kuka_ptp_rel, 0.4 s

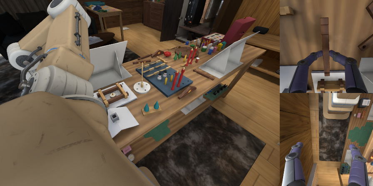R joints 147 16 -120 99 -70 50 77, 367 -177 304, 0 0 -100, 0 100 0, 126, tips 0 -74 146, 0 74 147. L joints 130 57 79 127 61 2 -8, -45 557 63, 0 0 -100, 1 100 0, 12, tips 0 14 145, 0 -15 146. Torso joints 440. Base. Head 55 45. Camera 71 69 538, 40 58 -71, 82 -57 0

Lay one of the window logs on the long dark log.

R: PTP_REL {A1 0.08, A2 0.00, A3 0.15, A4 0.15, A5 -0.02, A6 0.00, A7 0.19}
L: PTP_REL {A1 -3.48, A2 -16.83, A3 9.03, A4 -2.52, A5 -2.41, A6 6.20, A7 18.64}
L: GRIP(0.0)
L: SET_thumb({thumb_x 0.0, thumb_y 1.1, thumb_z 1.4})
L: SET_index({index_x 0.0, index_y -2.0, index_z 0.9})
